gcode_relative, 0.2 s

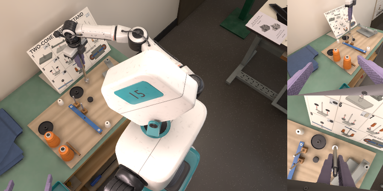R 628 -195 195, 1 0 -100, 8 -100 0, 15. L 367 375 317, 56 -63 -54, -75 -67 1, 128. Base. Camera -78 318 1334, 25 -41 -88, -84 -54 1

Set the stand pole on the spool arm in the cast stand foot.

T1 G91 G1 X-4.5 Y-4.1 Z20.5 A0.0 B0.0 C0.0 S0.0
